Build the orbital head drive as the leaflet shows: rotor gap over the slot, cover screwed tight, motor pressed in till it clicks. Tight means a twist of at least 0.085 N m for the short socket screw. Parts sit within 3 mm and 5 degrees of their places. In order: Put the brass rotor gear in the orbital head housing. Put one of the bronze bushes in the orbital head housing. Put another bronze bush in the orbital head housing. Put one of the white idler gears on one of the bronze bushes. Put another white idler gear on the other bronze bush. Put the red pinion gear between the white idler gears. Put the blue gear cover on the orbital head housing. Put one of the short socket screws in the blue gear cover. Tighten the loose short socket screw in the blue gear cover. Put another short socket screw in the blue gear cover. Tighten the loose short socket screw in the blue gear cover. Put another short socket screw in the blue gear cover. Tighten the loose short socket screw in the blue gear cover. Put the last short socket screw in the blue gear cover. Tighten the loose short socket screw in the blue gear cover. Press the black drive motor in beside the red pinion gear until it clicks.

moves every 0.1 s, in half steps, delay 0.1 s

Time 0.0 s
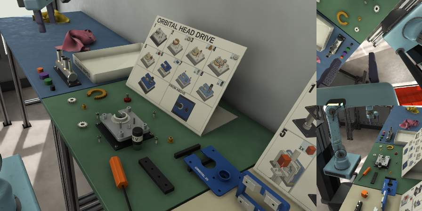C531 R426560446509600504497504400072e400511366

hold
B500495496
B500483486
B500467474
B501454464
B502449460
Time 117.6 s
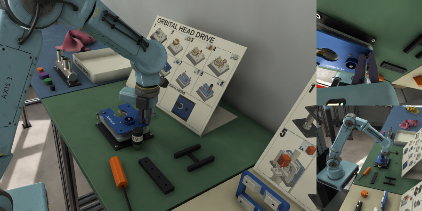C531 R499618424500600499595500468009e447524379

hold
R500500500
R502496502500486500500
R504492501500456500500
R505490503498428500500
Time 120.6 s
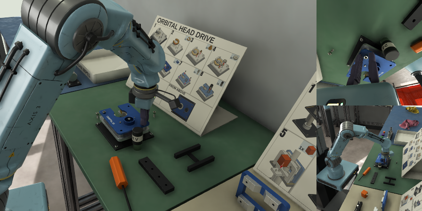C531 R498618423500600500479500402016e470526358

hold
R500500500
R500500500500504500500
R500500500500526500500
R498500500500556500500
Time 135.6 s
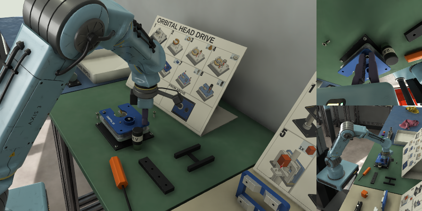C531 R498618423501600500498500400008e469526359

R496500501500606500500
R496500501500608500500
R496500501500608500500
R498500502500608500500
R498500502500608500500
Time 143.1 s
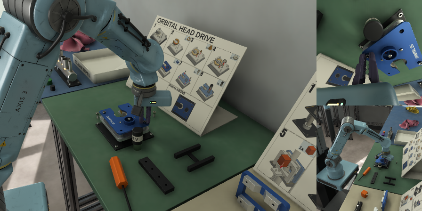C531 R497618424502600500400502502008e459523367

R500500502500612500500
R502500502500610500500
R502500502500612500500
R502500502500610500500
R504500501500610500500
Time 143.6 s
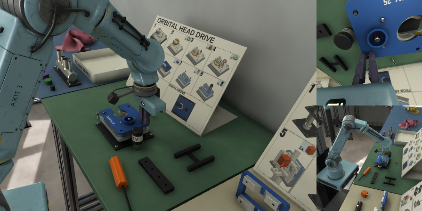C531 R498618425501600499451501587008e455523372

R504500499502608500500
R504500497502608500500
R501500496502608500500
R499500494502610500500
R497500494502612502500
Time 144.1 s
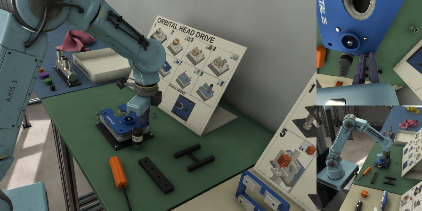C531 R499618425501600499549500587008e450523376

R493500493500610502500
R491500495500610502500e485500508
R491500495500608502500
R489500498502598502500
R490500500500586502500
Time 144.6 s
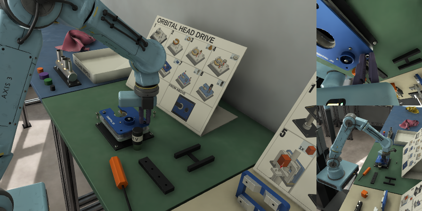C531 R499618424501600500600499502008e446523380

R494500499500560502500
R500500498500526502500
R502500498
hold
hold
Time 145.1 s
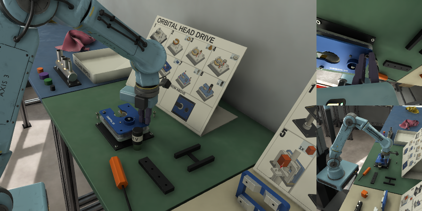C531 R499618424501600499591499459008e444524382

R500500500500500500500
R500500500500500500510
R500500498500500500505
hold
R500500500
hold
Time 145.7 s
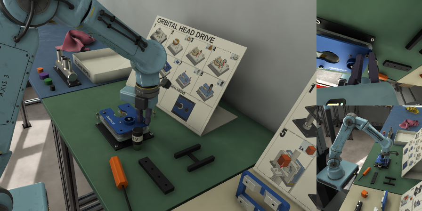C531 R499618423500600499591499459014e444524382

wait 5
R500502500
hold
hold
R500498502
R502488500
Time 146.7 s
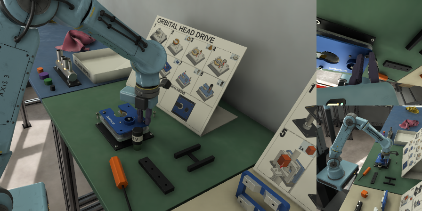C531 R499618424500600499591499459014e444524382

R502478500500496500500
R503470508500470500500
R505470521500442500500
R505482532500424500500
R506494538498416500505
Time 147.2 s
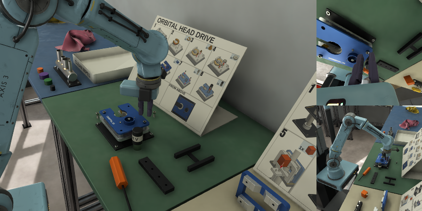C531 R500612427501600500599499487014e445523380

R506502539498412500500
R506506538498412500500
R508508535500412500500
R506508536500410500500
R505508534498410500500
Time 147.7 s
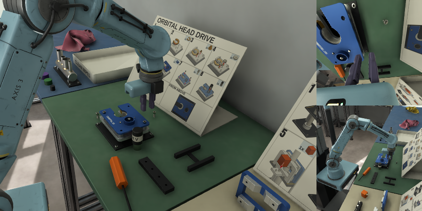C531 R502613437501600499576500564019e451527383

R505508534498410500500
R505510534500412500500
R505510534500412500500
R506514536498410500500
R508516535498412500500
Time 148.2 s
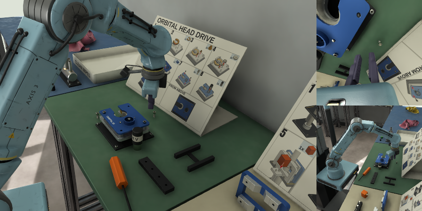C531 R503615446501600499502501600019e458531386

R505520534500414500500
R505526532500418500500
R504526524500436500500
R502524514500456500500
R501516506500476500500
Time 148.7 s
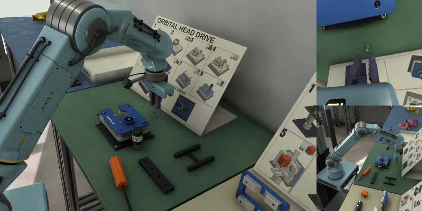C531 R505621454501600499437502577019e466538390

R500508502
hold
hold
R500514498500500502500
R500528498
R502528498
